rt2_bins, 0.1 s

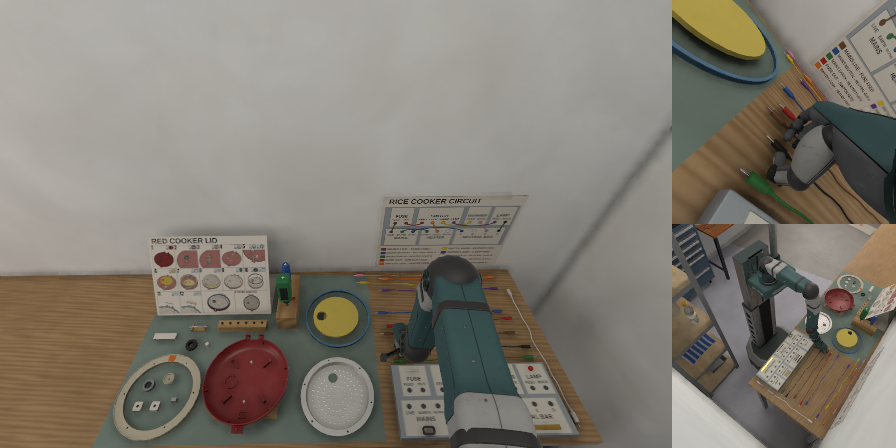R 563 22 6, 0 -7 -100, 99 12 -1, 12, tips 18 28 106, 18 66 107, 6 44 75. Base. Camera 24 182 1026, 74 8 -66, 10 -99 0

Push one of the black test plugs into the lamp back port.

0 129 128 126 128 128 128 224 128 128 128 128 128 128 128 128 128 128 128 128
